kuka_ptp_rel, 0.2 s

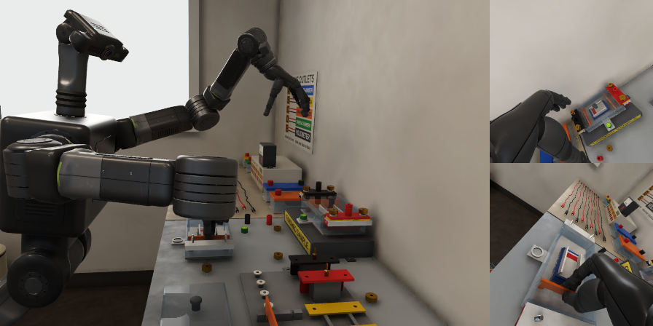R joints 98 29 -101 117 82 -42 9, 359 43 52, -3 2 -100, 14 99 1, 2, tips 15 35 125, 23 51 126, 7 54 125, -10 43 56, -22 42 51. L joints 108 22 -51 74 58 -108 39, 587 145 386, 0 0 -100, -100 0 0, 96, tips 15 12 123, 21 -106 124, 4 -106 125, -13 -107 122, -28 -104 102. Torso joints 221. Base. Camera 326 -903 442, 13 97 -19, 99 -13 3

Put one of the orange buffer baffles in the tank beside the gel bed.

R: PTP_REL {A1 0.01, A2 0.06, A3 0.02, A4 -0.01, A5 0.09, A6 -0.01, A7 -0.12}
R: GRIP(5.6)
R: SET_thumb({thumb_x 0.0, thumb_y -2.9, thumb_z 0.3})
R: SET_index({index_x -0.2, index_y 2.8, index_z 1.0})
R: SET_middle({middle_x 0.1, middle_y 2.4, middle_z 0.1})
